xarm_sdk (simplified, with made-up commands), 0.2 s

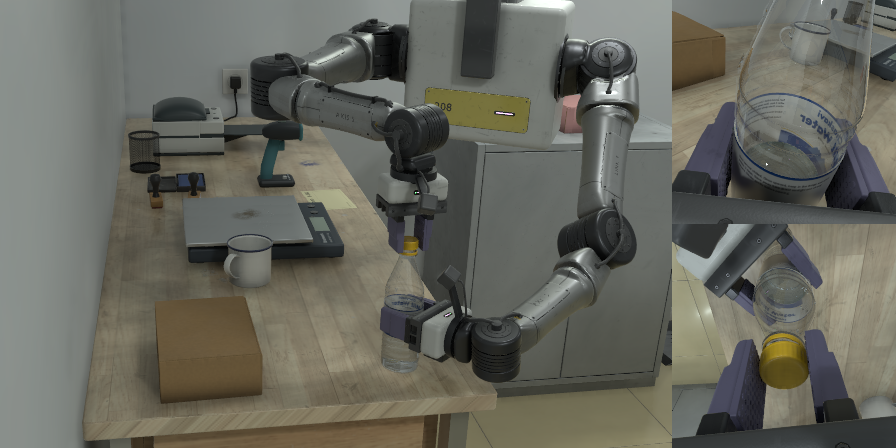R 569 6 218, 0 0 -100, 62 -79 0, 30. L 567 0 91, -33 -94 0, -94 33 -1, 56. Base. Camera 1784 320 707, -88 -31 -35, -35 94 3
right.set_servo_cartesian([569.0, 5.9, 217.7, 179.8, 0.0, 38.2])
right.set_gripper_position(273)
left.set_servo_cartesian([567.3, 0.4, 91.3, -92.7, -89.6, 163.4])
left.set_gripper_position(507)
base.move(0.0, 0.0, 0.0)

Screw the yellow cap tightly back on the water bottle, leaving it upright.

right.set_servo_cartesian([569.0, 6.0, 216.7, 179.8, 0.0, 20.2])
right.set_gripper_position(213)
left.set_servo_cartesian([567.2, 0.4, 91.2, -81.9, -89.6, 152.6])
left.set_gripper_position(480)
